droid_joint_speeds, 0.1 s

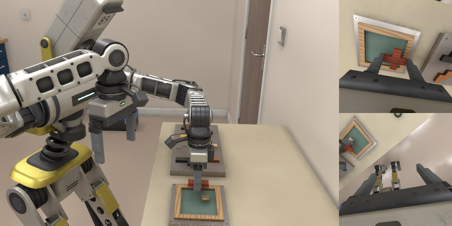R joints 125 50 -95 109 -61 103 -119, 371 -201 273, 0 0 -100, 0 -100 0, 110. L joints 79 18 -77 84 -102 98 -93, 475 47 66, -1 1 -100, -39 92 1, 61. Torso joints 358. Base. Camera 779 -732 620, -42 83 -37, 89 46 0

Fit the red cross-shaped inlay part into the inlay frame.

[-0.01, 0.01, 0.00, 0.00, -0.01, 0.00, -0.01, 0.00, -0.04, -0.05, -0.04, -0.07, -0.05, -0.06, -0.02, 0.52, 0.000, 0.000, 0.000, 0.00]
